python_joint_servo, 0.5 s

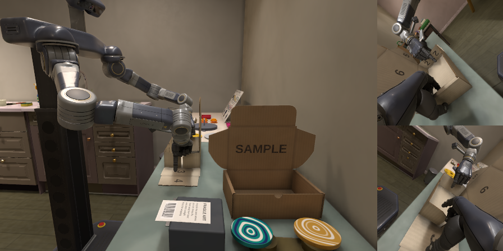R joints 44 62 -92 65 111 -68 -80, 481 -136 34, -9 11 -99, -2 99 11, 71, tips 15 -12 123, 16 106 124, 6 43 74, -10 40 66, -22 39 60. L joints 46 62 -96 81 94 -52 -66, 492 93 47, 16 -4 -99, -3 100 -5, 15, tips 15 -24 124, 15 -69 125, 7 -40 65, -10 -40 66, -22 -39 59. Torso joints 605. Base. Camera 614 -933 357, -11 97 -21, 99 11 -1
right.servo_j([0.764, 1.085, -1.612, 1.127, 1.930, -1.194, -1.388])
right.gripper.move(0.071)
right.move_thumb(0.015, -0.012, 0.123)
right.move_index(0.016, 0.106, 0.124)
right.move_middle(0.006, 0.043, 0.074)
right.move_ring(-0.010, 0.040, 0.066)
right.move_little(-0.022, 0.039, 0.060)
left.servo_j([0.804, 1.081, -1.668, 1.410, 1.648, -0.902, -1.155])
left.gripper.move(0.015)
left.move_thumb(0.015, -0.024, 0.124)
left.move_index(0.015, -0.069, 0.125)
left.move_middle(0.007, -0.040, 0.065)
left.move_ring(-0.010, -0.040, 0.066)
left.move_little(-0.022, -0.039, 0.059)
torso.move(0.605)
base.move(0.000, 0.000, 0.000)

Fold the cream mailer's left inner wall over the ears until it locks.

right.servo_j([0.757, 1.083, -1.617, 1.115, 1.928, -1.199, -1.386])
right.move_middle(0.006, 0.043, 0.076)
right.move_ring(-0.010, 0.040, 0.067)
right.move_little(-0.021, 0.039, 0.060)
left.servo_j([0.824, 1.098, -1.654, 1.423, 1.693, -0.933, -1.178])
left.gripper.move(0.011)
left.move_thumb(0.015, -0.032, 0.125)
left.move_index(0.016, -0.071, 0.126)
left.move_middle(0.006, -0.043, 0.075)
torso.move(0.604)
base.move(0.000, 0.000, -0.001)
